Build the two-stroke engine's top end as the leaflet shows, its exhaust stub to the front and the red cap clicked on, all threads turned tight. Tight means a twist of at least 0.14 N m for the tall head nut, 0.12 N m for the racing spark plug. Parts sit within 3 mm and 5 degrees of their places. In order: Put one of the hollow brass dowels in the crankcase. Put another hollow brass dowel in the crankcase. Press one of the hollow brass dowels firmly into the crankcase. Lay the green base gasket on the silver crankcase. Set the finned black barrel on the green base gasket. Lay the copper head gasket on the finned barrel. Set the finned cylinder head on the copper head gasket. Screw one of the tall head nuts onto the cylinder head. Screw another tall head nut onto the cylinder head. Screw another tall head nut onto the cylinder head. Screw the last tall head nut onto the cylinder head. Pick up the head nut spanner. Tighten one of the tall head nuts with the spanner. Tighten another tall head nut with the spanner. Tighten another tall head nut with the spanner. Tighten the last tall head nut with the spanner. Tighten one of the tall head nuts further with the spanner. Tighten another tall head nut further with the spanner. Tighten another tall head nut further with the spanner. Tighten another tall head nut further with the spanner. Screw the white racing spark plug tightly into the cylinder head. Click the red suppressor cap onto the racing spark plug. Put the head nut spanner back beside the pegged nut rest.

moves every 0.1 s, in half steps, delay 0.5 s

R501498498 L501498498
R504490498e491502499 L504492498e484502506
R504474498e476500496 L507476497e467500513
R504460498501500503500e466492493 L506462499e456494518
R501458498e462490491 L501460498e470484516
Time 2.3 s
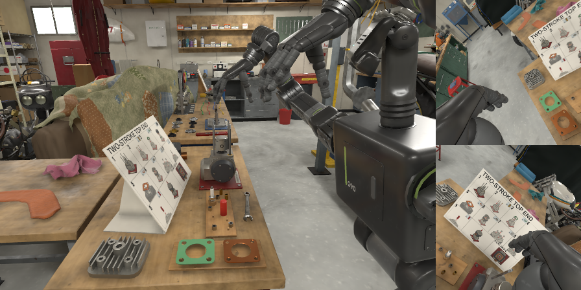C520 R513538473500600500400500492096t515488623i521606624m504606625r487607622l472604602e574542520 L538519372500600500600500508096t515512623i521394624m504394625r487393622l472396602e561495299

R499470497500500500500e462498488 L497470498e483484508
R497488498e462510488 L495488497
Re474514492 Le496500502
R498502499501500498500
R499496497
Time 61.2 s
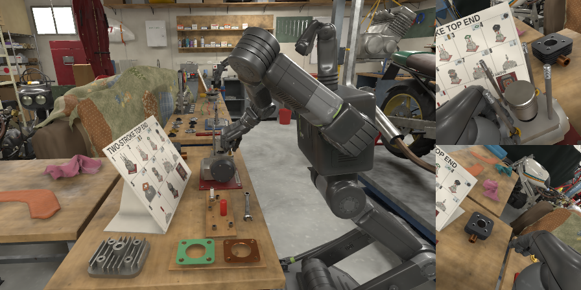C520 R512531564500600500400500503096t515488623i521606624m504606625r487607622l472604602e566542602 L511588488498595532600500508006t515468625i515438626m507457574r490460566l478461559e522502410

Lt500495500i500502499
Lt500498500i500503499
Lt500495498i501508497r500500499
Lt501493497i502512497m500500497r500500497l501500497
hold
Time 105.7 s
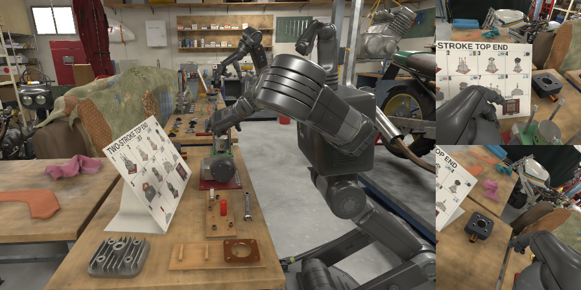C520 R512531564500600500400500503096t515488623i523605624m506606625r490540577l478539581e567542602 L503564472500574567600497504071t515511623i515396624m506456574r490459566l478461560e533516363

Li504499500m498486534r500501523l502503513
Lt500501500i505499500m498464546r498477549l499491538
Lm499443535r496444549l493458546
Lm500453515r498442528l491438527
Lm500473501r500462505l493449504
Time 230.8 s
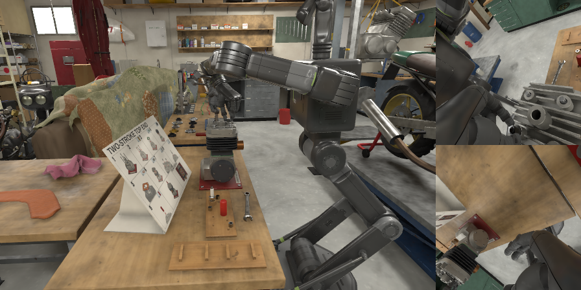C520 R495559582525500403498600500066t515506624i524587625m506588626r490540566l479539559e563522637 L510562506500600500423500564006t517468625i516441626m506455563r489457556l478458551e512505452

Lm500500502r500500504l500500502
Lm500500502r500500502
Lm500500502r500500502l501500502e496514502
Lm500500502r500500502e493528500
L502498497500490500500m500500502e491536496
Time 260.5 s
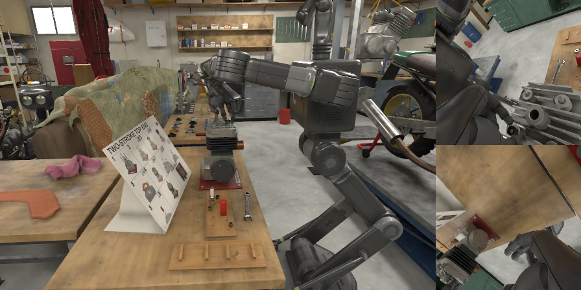C520 R495560582525500403498600500066t515506624i524587625m506588626r490540566l479539559e562523637 L509562506500600500423500564008t515470624i515437625m507457570r490460562l478460557e511510451

L503498499503372499500m500499502
L503498499503372499500e539478393
L502498497503374499500
L501496498502374501500e555438419
L501496498502382501500
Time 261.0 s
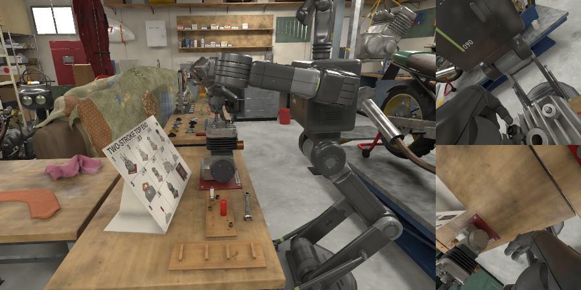C520 R495560582525500403498600500066t515506624i524587625m506588626r490540566l479539559e562522637 L509563505499600499402499482008t515470624i515436625m506458572r490460566l478461559e512512436

L503496499502394501500e557400474
L504498498502406501500
L504498498502426501500
L504496498502452501500
L501498498500472500500
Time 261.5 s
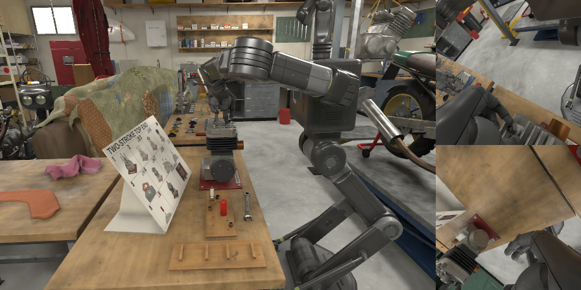C520 R495559582525500403498600500066t515506624i524587625m506588626r490540566l479539559e563522637 L509563505500600499465499406008t515470624i515436625m506457574r490460566l478461559e521505413

L499498497500478500500
L499498497500480500500e522450535
L501498498500480500500
L503498499500480500500
L503498499500480500500
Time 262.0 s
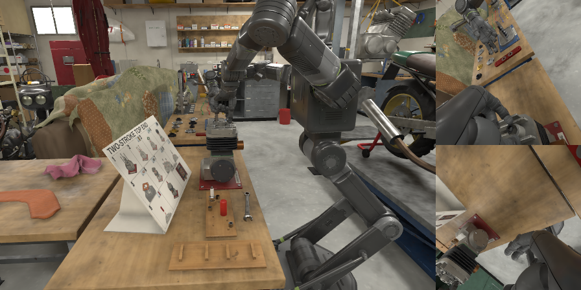C520 R496559582525500403498600499066t515506624i524587625m506588626r490540566l479539559e562522637 L510562506500600500525500403008t515470624i515436625m506457574r490460566l478461559e533482413

L501498498502480501500
L501498498502480501500
L501498496499478502500e548444579
L502496497499478502500
L502500497498470499500
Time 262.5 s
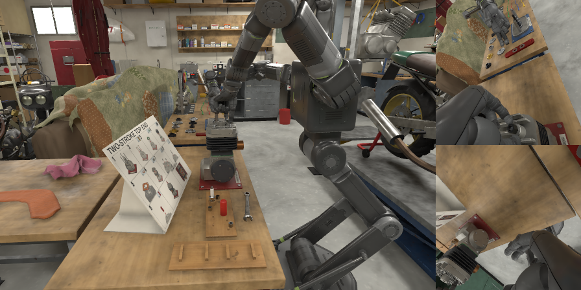C520 R495559582525500403498600500066t515506624i524587625m506588626r490540566l479539559e562522637 L510563506500600500541500409008t515470624i515436625m506457574r490460566l478461559e538471421

L504500498501456498500e479520474
L499498497503440499500
L498496496503434502500
L500498500502418501500e472514527
L501500503500398500500e450530541
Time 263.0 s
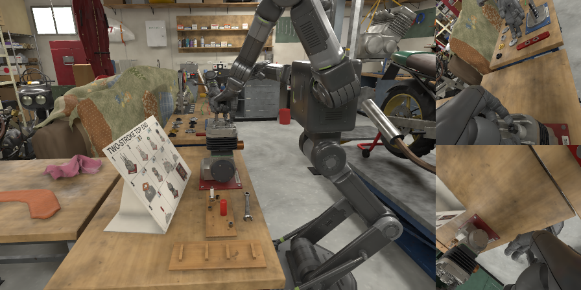C520 R496560582525500403498600500066t515506624i524587625m506588626r490540566l479539559e562522637 L510562506499600499556500417008t515470624i515436625m506457574r490460566l478461559e548458437

L502498501500380500500e431550552
L502500497500374500500e433554570
L502500494500372500500
L502500497498374499500
L503498499500374500500e472536587
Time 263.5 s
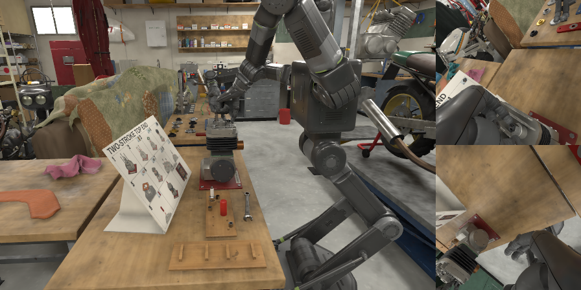C520 R495559582525500403498600500066t515506624i524587625m506588626r490540566l479539559e562522637 L510562505500600500591500458008t515470624i515436625m506457574r490460566l478461559e543462434

L504498501500374500500t501499500e444574554
L502500497500386500500t501497499i500502499e430598525
L499500494499404497500t500499500i499500500e442590514
L502502494499418497500t500498500i500502500e493520532
L502500497500436500500t500493498i501507498m500500498r500500498l501500498e535460548
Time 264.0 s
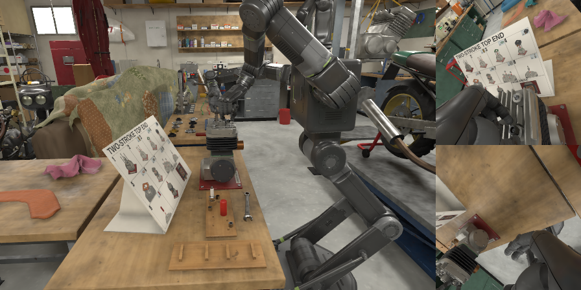C520 R495559582525500403498600500066t515506624i524587625m506588626r490540566l479539559e562522637 L509562505500600500583500555008t515470624i515436625m506457574r490460566l478461559e532471451

L503496499499462502500t501487496i502512496m500500497r500500497
Lt500501500i499498501m500500501r500500501l500500501
Lt500502501
Lt500498500i500502500m500500501r500500501l500500501
L501500496t501489497i501510497m500500497r500500497l501500497
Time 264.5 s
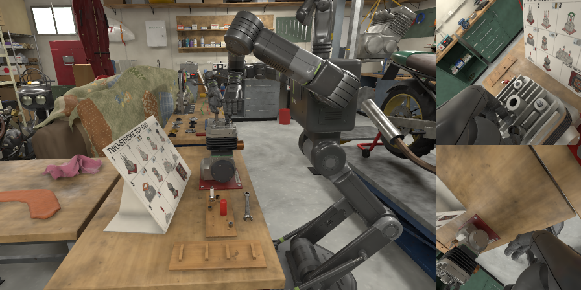C520 R495560582525500403498600500066t515506624i524587625m506588626r490540566l479539559e562522637 L510563505501600500515500599006t515469624i515438625m506457574r490460566l478461559e521486459

Lt502485495i502513495l501500497
Lm500500497r500500497
Lt502486496i502509497m500500497r500500497l501500498
Lm500500497l501500498
L502498497500520500500m500500497r500500497l500500498e495504494
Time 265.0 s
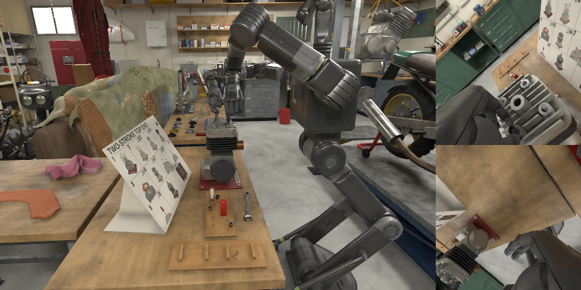C520 R495559582525500403498600500066t515506624i524587625m506588626r490540566l479539559e562522637 L510562506500600500505500600004t515467624i516441625m506457574r490460566l478461559e525481464

L501500496500564500500m500500497r500499497l500500498e475528466
L501500496500602500500e471532444
L501500496502622501500i501510496m500500497r500499498l500499498
L501498496502626501500
L502498497500628500500e496506415
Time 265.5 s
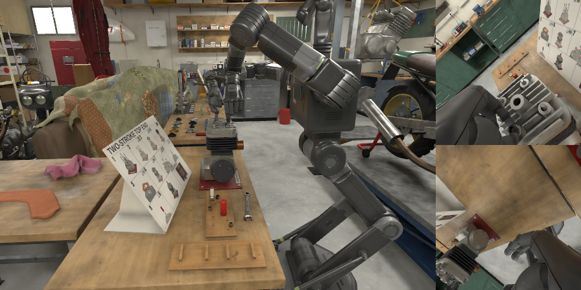C520 R495559582525500403498600500066t515506624i524587625m506588626r490540566l479539559e562522637 L510563506500600500505500600001t515466624i517443624m506457568r490460561l479461555e525481464

L501500498500628500500m500499498r500499499l500499499
L501500498500626500500
L502498497500628500500e513528375
L504498498500626500500t500488496m500499500r499499499l500499499
L504500498500624500500e525540379
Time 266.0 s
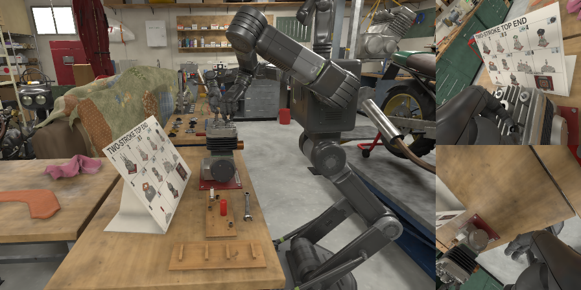C520 R495559582525500403498600500066t515506624i524587625m506588626r490540566l479539559e562522637 L510563505500600500579500562001t516465624i516442624m507457564r490459558l478460552e521484451

L504500498502612501500
L504498498502604501500
L504498498503594499500
L504498498501588498500
L503498499501584498500t500491497i502513496r500499500
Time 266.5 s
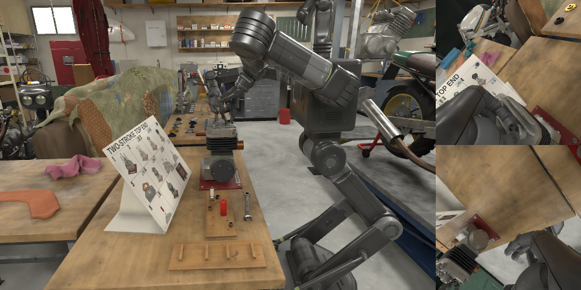C520 R495560582525500403498600500066t515506624i524587625m506588626r490540566l479539559e562522637 L509563505500600499594499465001t516464624i516441624m507455563r490458556l478458551e523490424

L503498499501586498500e481578489
L504498498501590498500
L502500497501596498500
L502498497500606500500
L504498498500618500500
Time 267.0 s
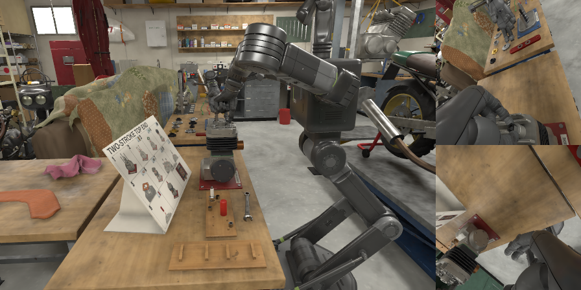C520 R495560582525500403498600500066t515506624i524587625m506588626r490540566l479539559e562522637 L509563505499600499541499409001t515463623i516440625m507455563r490458556l478458551e527499407

L504498498500626500500e453538589
L504498498501628498500
L505498496500628500500
L505498496500626500500e469506612
L503498495499626502500t503488497e480478607
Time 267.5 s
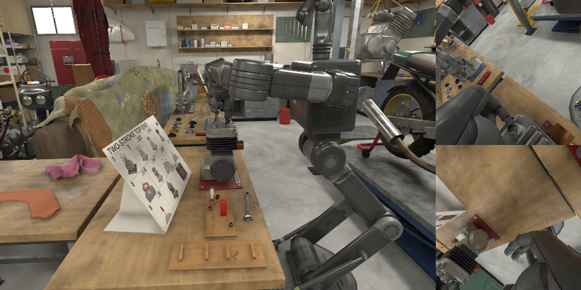C520 R495559582525500403498600500066t515506624i524587625m506588626r490540566l479539559e563523637 L509563506500600499465499406001t514464624i516440625m507455563r490457556l478458551e521516409

L502498497499626502500e491438605
Re500498500 L502498497499626502500e504406600
L503498495499618502500e513404587
L502498494497582501500t499487495
hold
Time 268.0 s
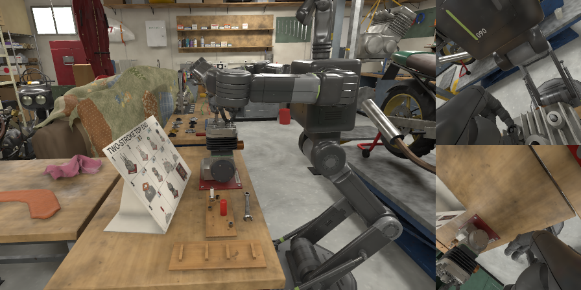C520 R495560582525500403498600500066t515506624i524587625m506588626r490540566l479539559e563522637 L509563506500600501402500482002t514465624i516442624m507455563r490457556l478458551e511523431

hold
hold
hold
Lt499493498i501505498
Lt501500500i500499500
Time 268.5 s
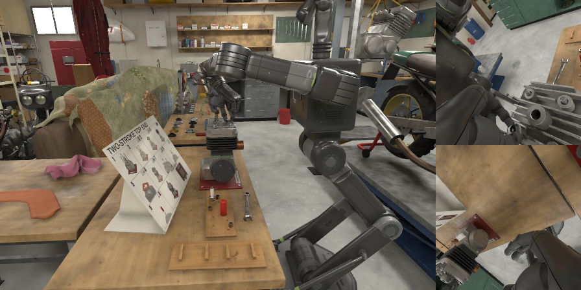C520 R496559583525500403498600499066t515506624i524587625m506588626r490540566l479539559e563522637 L510563506500600500423500563002t518466624i516442624m507455563r490457556l478458551e512506451

Lt501501500
L502498497502500501500t501501500i500499500
Lt500501500i499498500
Lt500502500i499497500
Lt500503500i500497500
Li500498500m500500501r500500501l500500501
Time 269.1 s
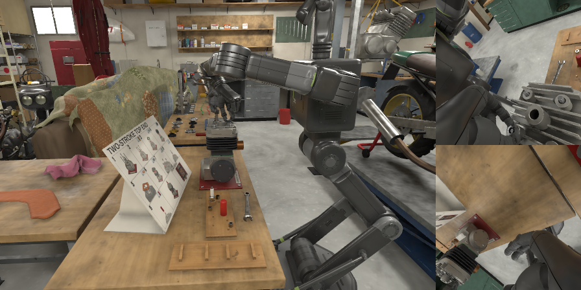C520 R495560582525500403498600500066t515506624i524587625m506588626r490540566l479539559e562522637 L510563506500600499423501564004t516467624i516441625m507455563r490457556l478458551e512506452

Lt499502500i500498501m500502504r500502503l501502503
Li500498501m500503505r500503504l501503504
Li500498500m500500505r500503504l500501503
Lt499501500m500500504r500501505l500500502
Lr500500504l501500502
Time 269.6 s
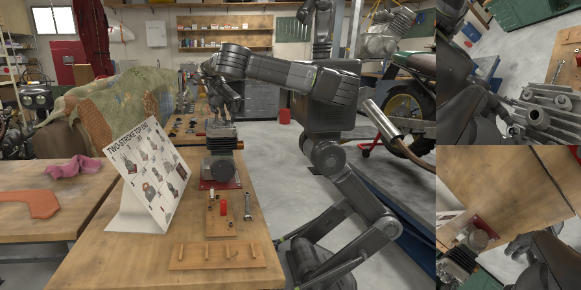C520 R495559582525500403498600500066t515506624i524587625m506588626r490540566l479539559e562522637 L510563505500600500423500564010t517470625i516438625m507455563r490457556l478458551e512506452

Lm500500502r500499503l501500502
Lm500500502r500500502
Lm500500502r500500502l500500502
Lm500500502
Lm499500502
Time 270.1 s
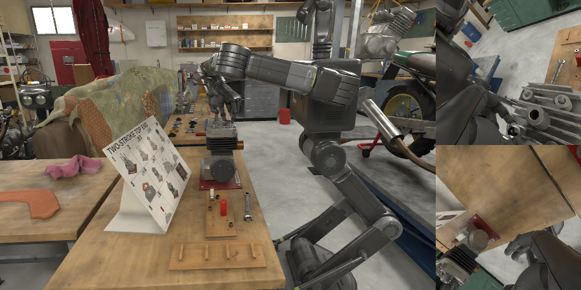C520 R495560582525500403498600500066t515506624i524587625m506588626r490540566l479539559e562522637 L510563506500600500423500564012t516472624i516435625m507457570r490460563l478460555e512506452

Ll500500501
L502498497500494500500t500497500i500501500m500499502l501501501
L502498497500464500500t500494499i500503500m500499501e501496484
L501498498500430500500t502478493i503519494m500500498r500499498l501500499
L501498498500406500500t500499500i500502500m500500501r500499500l500500501
L502498497500400500500t501488496i501509497m500500499r500500499l500500499e504500435
L503498495502400501500t502485494i501512495m500500497r500500497l500500497
L503498495502400501500t503485495i502512496l501500497e514486423
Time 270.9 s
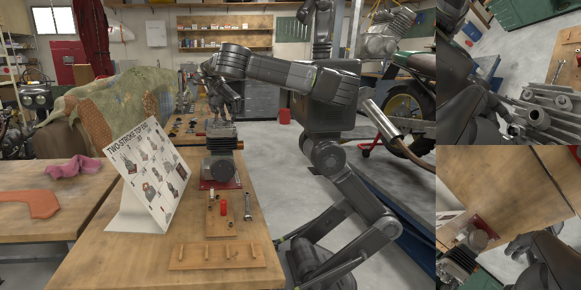C520 R495560582525500403498600500066t515506624i524587625m506588626r490540566l479539559e562522637 L510563506500600500422500562010t515471624i516435625m506457574r490460566l479461559e512506452

L504498498502400501500t504488497i501509497m500500497r500500497l501499497
L504496498500406500500t505490498i500507498m500500497r500500497l501499498e524480427
L504496498501436498500t505493499i500504499m500500497l500500498
Lt504495499i500502500m500500497r500500497l500500498
Lt503497499i500501499m500500497l500500498
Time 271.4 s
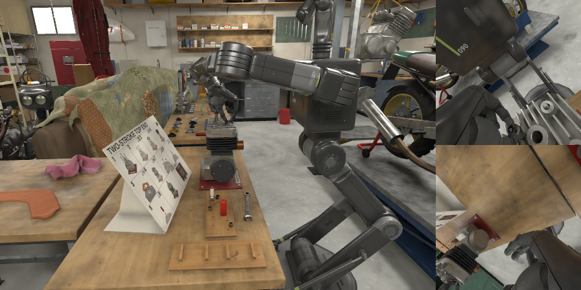C520 R495559582525500403498600500066t515506624i524587625m506588626r490540566l479539559e563522637 L509563506500600500400500492001t513465623i516442624m506456571r490460563l479461557e513506439

Lt503493498i501505498m500499498r500499499l500499499
Lt504477491i504521491m500499500l500499500
Lt507460477i508536478
L504498498t510451464i510544465m500500499r499499499l500499500
L504498498499500502500m500500498l500499499
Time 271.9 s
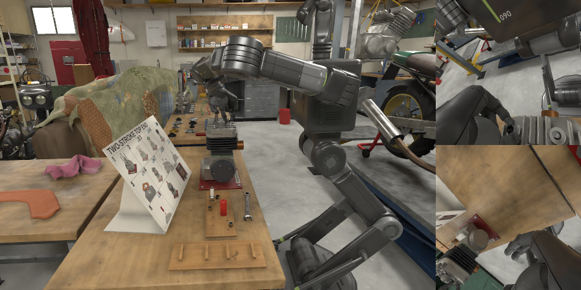C520 R495559582525500403498600500066t515506624i524587625m506588626r490540566l479539559e563522637 L509563506500600500418500443002t514465624i516440625m506456567r490460559l479460553e517503425

Lt511451464i510545465m500500497r500499498l500499498
Lt511453466i511546465r500499498
Li512547464
L506496502502504501500t511455467i511547465r500499499
L504496501502528501500t511455468i511546467
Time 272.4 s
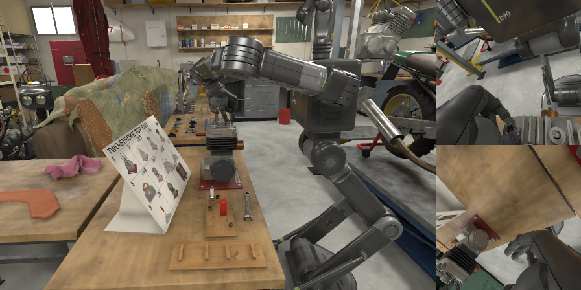C520 R495560582525500403498600500066t515506624i524587625m506588626r490540566l479539559e563522637 L509563505500600500418500443000t514462623i517442623m506455565r490458558l478459553e517504425

L504496501500554500500t510456469i511545468e483514546
L506498502500570500500
L507496500500570500500t508457470i511545469e483508564
L507496497500568500500
L507496497498564499500t505457471i510544470
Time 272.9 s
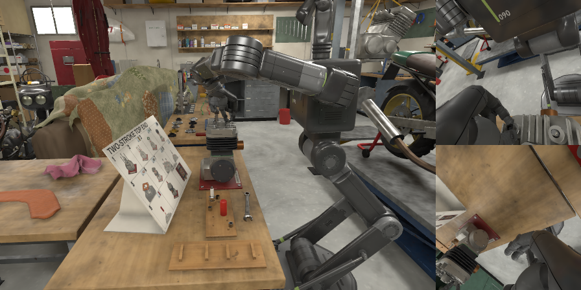C520 R495559582525500403498600500066t515506624i524587625m506588626r490540566l479539559e563522637 L509563505500600500417500444000t514461622i516440623m506455563r490457556l478458551e517503425

L507498497498560499500e494502552
L507498497500554500500
L508496496500536500500t504458472
hold
hold
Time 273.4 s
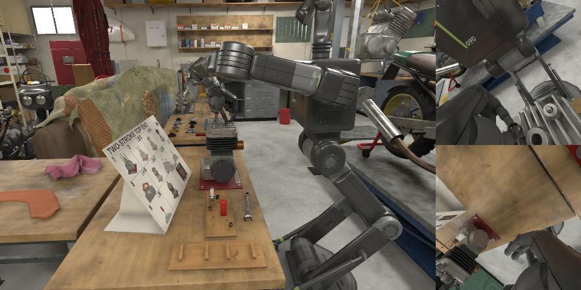C520 R495560582525500403498600500066t515506624i524587625m506588626r490540566l479539559e563522637 L509563506500600500400500493000t518461622i516440623m506455563r490457556l478458551e513506436

hold
Lt501476489i505525489
Lt501500500i500501500
Lt500501500i500498500
L503498495i500497500
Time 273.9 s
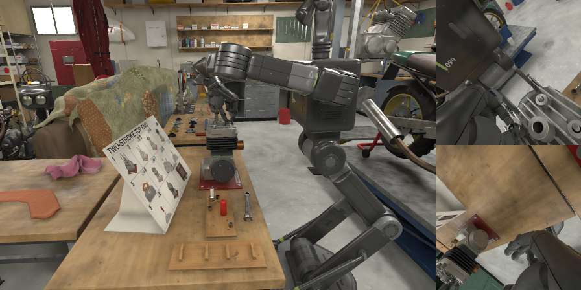C520 R495560582525500403498600500066t515506624i524587625m506588626r490540566l479539559e563522637 L509563506500600500402500522000t519461623i516441623m506455563r490457556l478458551e512507444

Lt500499499i500497500
Lt500499499i500497500
Lt500499499i500499500
Lt500499499i500502500
Lt500499499i500503500
Lt500499499i500503500
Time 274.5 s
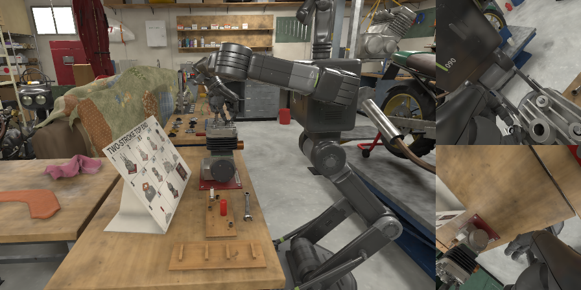C520 R495559582525500403498600500066t515506624i524587625m506588626r490540566l479539559e563522637 L510563506500600500402500522004t519466624i516440623m506455563r490457556l478458551e512507444

hold
Lt500498499
Lt500497498
Lt500496498
Lt501496498
Lt500501499i500496500m500500502r500501502l500501501
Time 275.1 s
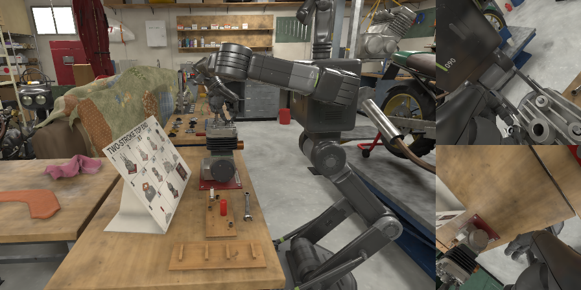C520 R495560582525500403498600500066t515506624i524587625m506588626r490540566l479539559e563522637 L510563506500600500403500522004t519466622i516440624m506455563r490457556l478458551e512507444

Lt497506501i499493501m500500504r500503503l500502503
Lt496508502i499492501m500501504r500502506l501502506
Lt496508503i499495501m500501507r500500504l500500504
Lm500500504r500500503l500500502
Lm500499504r500500502l500500502
Lm500500502r500500502
Lm500501503r500500502
Lm500500502r500500502l501500501
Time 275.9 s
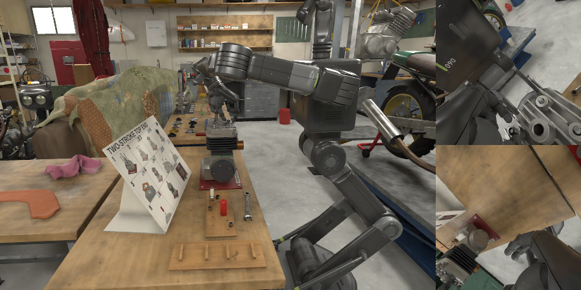C520 R495559582525500403498600500066t515506624i524587625m506588626r490540566l479539559e563522637 L510563506500600500403500522013t517472623i515433625m506456567r490460561l478460555e512507444

Lm500500502
Lr500500501
Ll500501501
L501498498500486500500t500496500i500504500
L501498498500460500500
L502498497500452500500t500491500i501509500e504498466
L502498497500468500500t500496499i501505499
Lt502477492i504522492m500500498r500500498l500500498
